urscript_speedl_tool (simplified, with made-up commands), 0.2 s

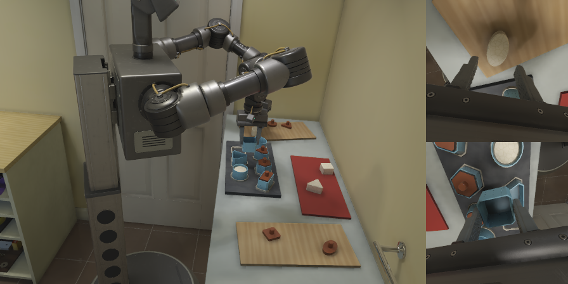R 174 657 1218, 0 100 0, -100 0 -3, 51. L 236 716 1503, 0 100 0, 85 0 -52, 62. Base. Camera 1647, 2 48 88, 100 -5 0

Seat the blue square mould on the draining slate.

right: speedl(in_tool([-0.225, 0.048, 0.040, -0.02, -0.01, 0.15]), a=5)
right: rq_move(141)
left: speedl(in_tool([0.058, -0.010, -0.002, 0.00, -0.02, 0.10]), a=5)
left: rq_move(112)
set_base([0.000, 0.000, 0.00])
